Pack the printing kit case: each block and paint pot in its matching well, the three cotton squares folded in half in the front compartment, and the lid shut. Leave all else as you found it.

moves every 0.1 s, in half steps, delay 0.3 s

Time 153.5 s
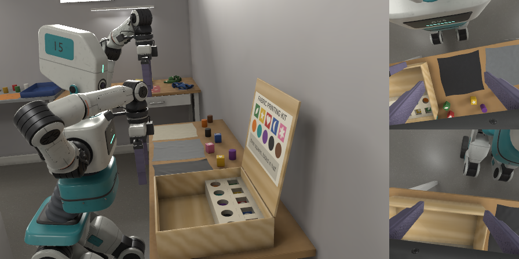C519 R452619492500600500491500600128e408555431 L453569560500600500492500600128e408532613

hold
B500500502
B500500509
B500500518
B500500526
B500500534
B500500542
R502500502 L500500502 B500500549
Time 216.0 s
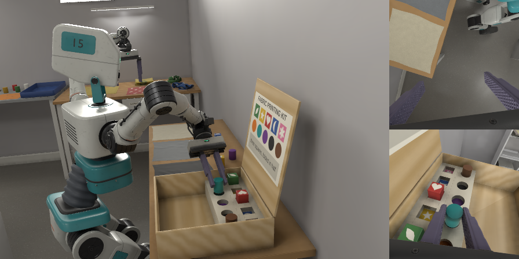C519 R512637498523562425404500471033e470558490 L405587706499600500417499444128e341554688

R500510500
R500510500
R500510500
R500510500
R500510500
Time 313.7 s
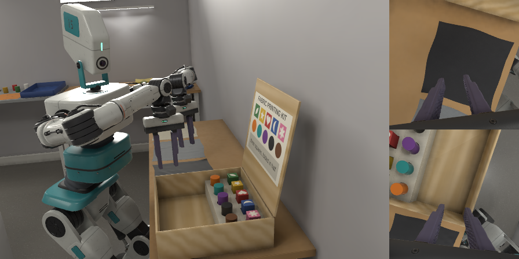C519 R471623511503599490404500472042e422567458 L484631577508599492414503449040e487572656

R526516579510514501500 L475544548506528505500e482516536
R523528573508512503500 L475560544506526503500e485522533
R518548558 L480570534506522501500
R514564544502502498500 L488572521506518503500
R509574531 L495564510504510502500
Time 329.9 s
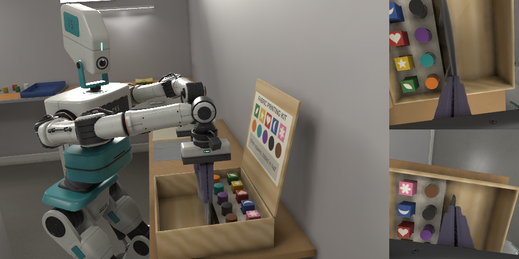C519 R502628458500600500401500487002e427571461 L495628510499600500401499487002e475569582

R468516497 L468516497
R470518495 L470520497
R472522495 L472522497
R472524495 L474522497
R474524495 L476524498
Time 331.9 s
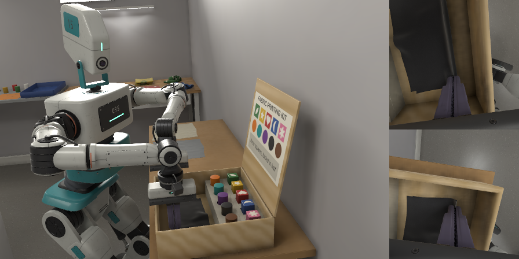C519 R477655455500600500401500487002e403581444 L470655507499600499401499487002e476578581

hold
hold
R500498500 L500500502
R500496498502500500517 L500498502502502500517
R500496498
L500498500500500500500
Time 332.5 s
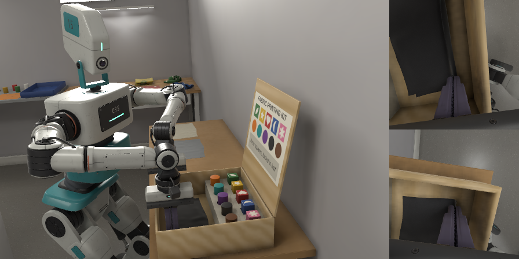C519 R475657455500600499401500487002e401581443 L469657506500600499401500487002e476579581

hold
hold
hold
R500498502
R500494502 L500494500
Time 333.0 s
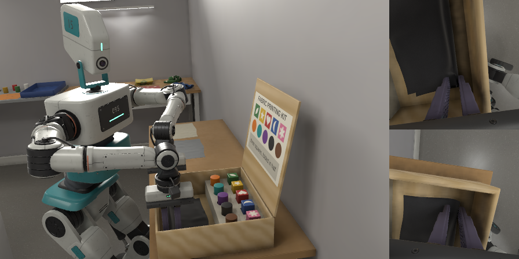C519 R475656455500600500401500487019e401581443 L469656507500600500401500487019e476578581

R500488500 L498488500
R500482500 L500482500
R500478500 L500478500
R502472500 L500472500
R500468500 L500468500
R500464500 L500462500
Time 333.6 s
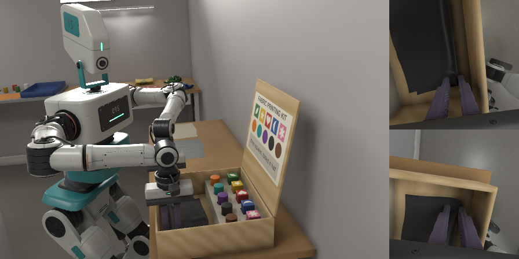C519 R475654455500600500401500487019e401580443 L468654507500600500401500488019e476577581

R500462500 L500462500
R500476500 L500476500
R500492500
hold
hold
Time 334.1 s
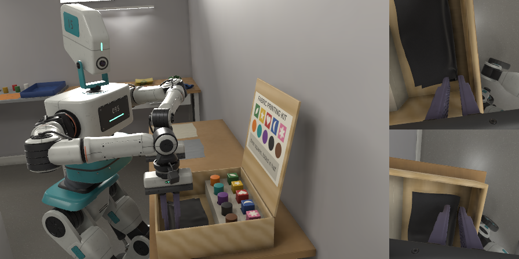C519 R475644455500600500401500487019e401577443 L468644507500600500401500488019e475573582

R500488500 L500488500
R500472500 L502472500
R502460500 L502460500
R502456502500500500519 L502454500500500500520
R502454502 L502454500
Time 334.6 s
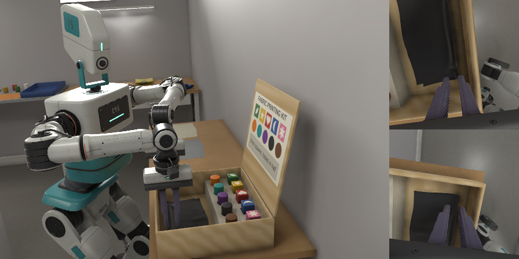C519 R475640455500600500401500487019e401576444 L469641507500600500401500487019e475571582

R502454500 L502454500
R504464502 L502464502
R507476509500498500500 L503476506500498500500
R510484521500494500500e515482510 L500484518500494500500
R513484533500492500500 L497486532500490500500
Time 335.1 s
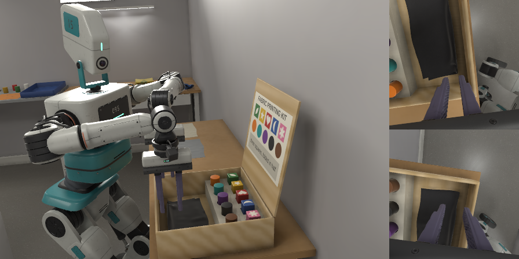C519 R476629455500600500401501487038e402573445 L469629507500600500401500488032e474566582

R515486550500488500500 L493486548500488500500
R518490564500484500500 L488488557502484500500
R519492572500482500500 L488490563502482500500
R518492576500480500500 L487492565500482500500
R518494576500480500500 L485494565500482502500
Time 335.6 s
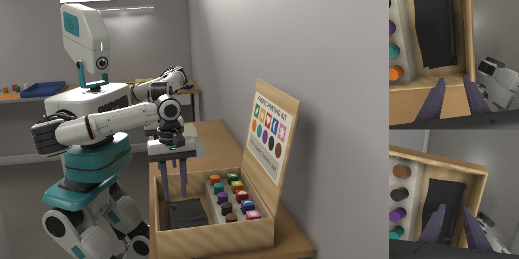C519 R479625464500600500402500479038e406569447 L468625515500600499402500479039e477562589

R517498572500482500500 L486498561502482502500
R515500566500484500500 L488498555502484500500
R512498560502486500500 L489498549502486500500
R511498551502488500500 L490500541502488500500
R508500539500490500500 L493500533502490502500
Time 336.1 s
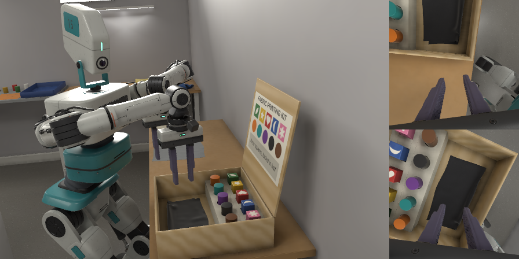C519 R484623486500600499408500461038e417566455 L464623534500600499408500461039e484557607

R506502523 L496500518
L499500506500498500500
hold
hold
hold
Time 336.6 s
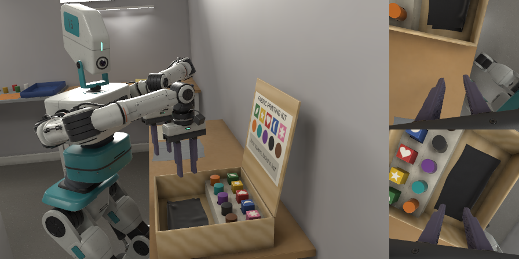C519 R486623495500600500411500454038e422566459 L463623541500600500411500454039e485556613

B500500504
B500500512
B500500521
B500500529
R500498502 B500500536
B500500544
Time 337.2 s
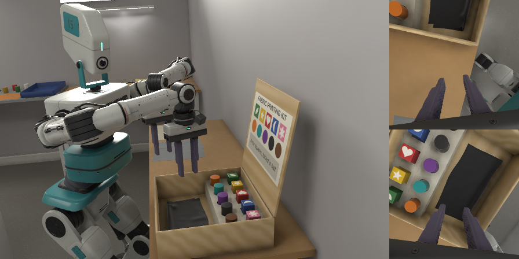C519 R488623497500600500412500453038e424566459 L463623542500600500412500453039e484556615

R502500502 B500500551
B500500557
B500500562
L500500502 B500500567
B500500572
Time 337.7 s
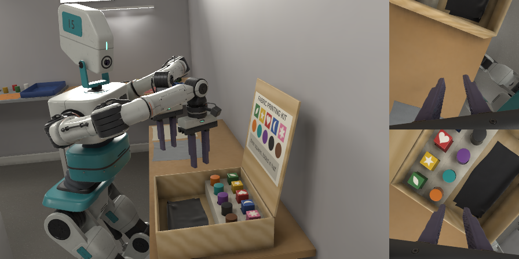C519 R500623516500600500421500439038e446566470 L468623557500600500421500438039e475556634

R500500502500498500500 B500500576
B500500578
B500500579
B500500580
B500500581
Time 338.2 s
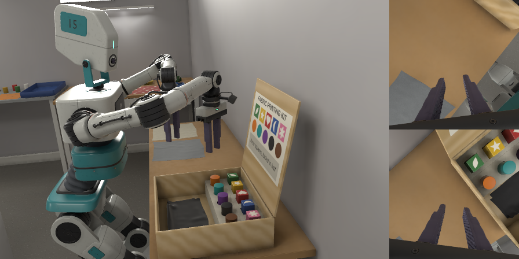C519 R511623547500600500439500421038e468566486 L470623578500600500438500421039e460556653

B500500580
B500500578
B500500575
B500500571
B500500567
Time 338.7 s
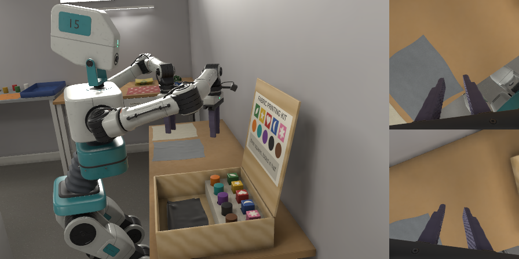C519 R514623587500600500466500406038e491566517 L465623605500600500466500406039e433557673

B500500562
R500500498 B500500557
B500500550
B500500543
B500500536
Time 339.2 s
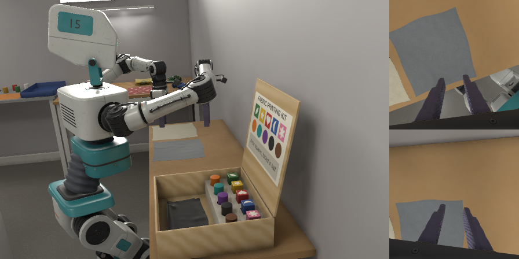C519 R506623622500600499493499400038e503566548 L455623626500600500492500400039e405557683

B500500528
R502500498 L502500498 B500500520
B500500511
R502500498502502500500
hold
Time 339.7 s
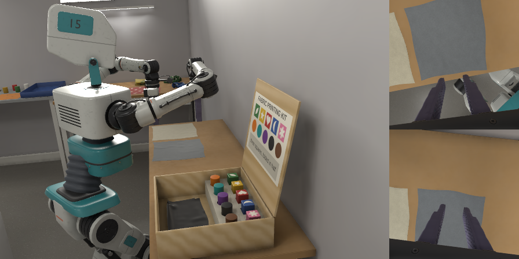C519 R497623642500600500509500400038e507566569 L446623637500600500508500400039e387557685

R500498500500500500500
hold
hold
hold
R500510500 L500510500
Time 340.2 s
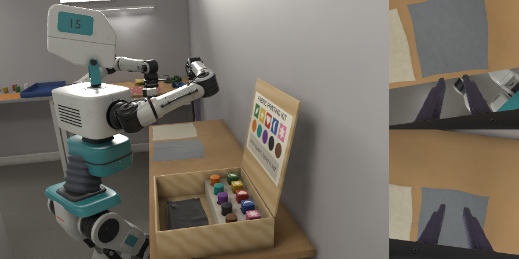C519 R497623642500600500510500400038e507566569 L445623638500600500510500400039e386556685

R500520500 L500520502
R500528500500502500500 L500528502
R500534500 L500532502500502500500
R500542498 L500540502
R500546498500502500500 L500546502
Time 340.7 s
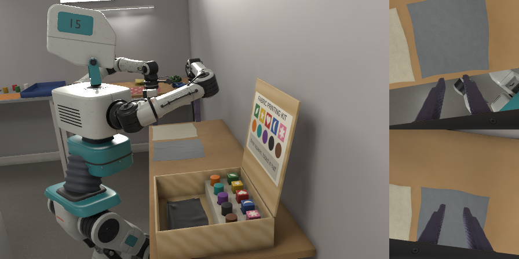C519 R496626643500600500510500400038e507567569 L445626638500600500509500400039e387558685

R500552498 L500552502500502500500
R500558500 L500558502
R500560500 L500560500
R500558500 L500558500
R500554500 L500554500
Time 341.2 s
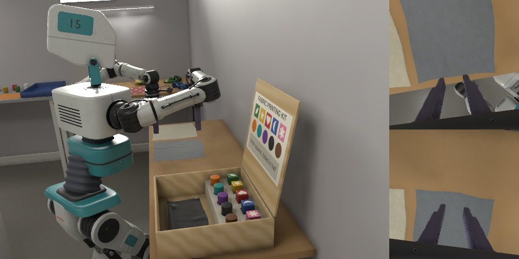C519 R496637642500600500508500400038e509572568 L445637638500600500508500400039e388563687

R500548500 L500548502
R500542500 L500540502
R498536500 L500534500
R500528500 L500528500
R500522500 L500522500
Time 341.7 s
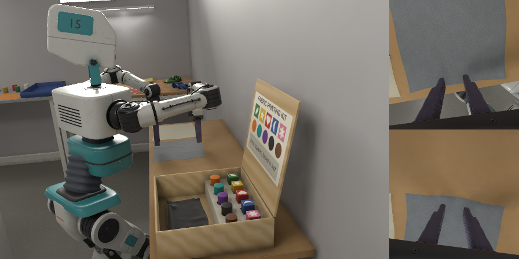C519 R497652642500600500508500400038e510579569 L445653638500600500508500400039e390571688

R500512500 L500512500
hold
hold
R500500500500502500500 L500500500
R500504500 L500506500
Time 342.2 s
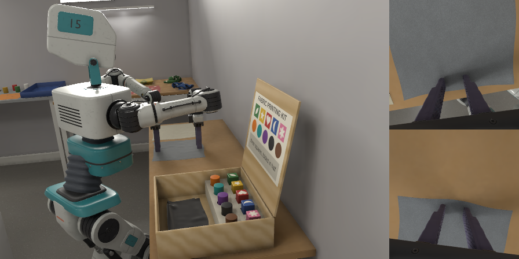C519 R496660642500600500508500400038e510582569 L445660638500600500508500400039e391574688

R500508500 L500510500
hold
R500504500500500500490 L500504500500500500490
R500506500500500500490 L500504500500500500490
R500506500500500500490 L500504500500500500490
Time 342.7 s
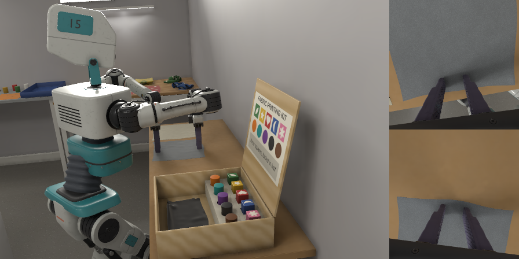C519 R496660642500600500507500400038e510583569 L445660638500600500508500400039e391575688

hold
L500504500500500500490
R500506500500500502490 L500504500500500500490
R500506500500500502490 L500504500500500500490
R500506500500500500490 L500504500500500500490
L500504500500500500490
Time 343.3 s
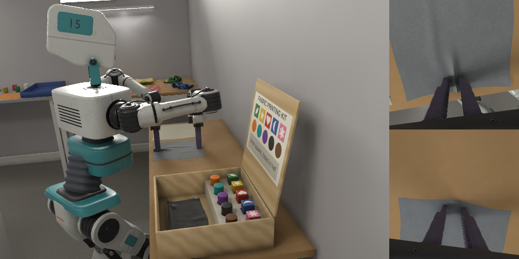C519 R496660642500600500507500400029e510583569 L445660638500600500508500400020e391575688

R500506500500500500490
R500506500500500502490 L500504500500500502495
R500506500500498502495 L500506500500500502495
R500506500500500500495 L500506500500500500495
hold
